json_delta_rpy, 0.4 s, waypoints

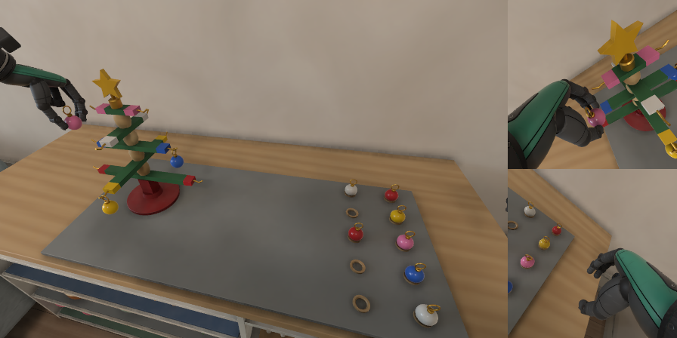R 520 -359 186, 0 0 -100, 100 0 0, 48, tips 15 15 124, 24 78 126, 6 78 125, -10 40 66, -22 39 59. L 538 568 287, -4 -11 -99, -100 -2 4, 27, tips 14 -25 124, 24 -68 125, 7 -67 125, -10 -42 56, -22 -42 51. Base. Head 14 30. Camera 155 23 523, 75 21 -62, 24 -97 -4

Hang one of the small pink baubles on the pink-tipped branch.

{"right": {"position": {"x": -0.3, "y": -0.3, "z": -0.7}, "rotation": {"roll": 0.1, "pitch": 0.0, "yaw": 0.0}, "thumb": {"thumb_x": 0.1, "thumb_y": -0.3, "thumb_z": 0.0}, "index": {"index_x": 0.0, "index_y": 0.5, "index_z": 0.0}, "ring": {"ring_x": 0.0, "ring_y": -0.1, "ring_z": 0.0}, "little": {"little_x": 0.2, "little_y": 0.0, "little_z": 0.1}}, "left": {"position": {"x": 53.5, "y": -9.9, "z": -5.0}, "rotation": {"roll": 0.9, "pitch": -2.1, "yaw": -1.4}, "grip": 0.13, "thumb": {"thumb_x": 0.2, "thumb_y": -9.1, "thumb_z": -2.0}, "index": {"index_x": -1.3, "index_y": 4.3, "index_z": -1.0}, "middle": {"middle_x": -0.2, "middle_y": 4.5, "middle_z": -0.8}, "ring": {"ring_x": -0.3, "ring_y": 0.6, "ring_z": 0.7}, "little": {"little_x": 0.4, "little_y": 0.0, "little_z": -0.1}}, "base": {"forward": -0.2, "left": -0.2, "turn_left": 0.0}, "head": {"pan": -0.1, "tilt": 0.0}}
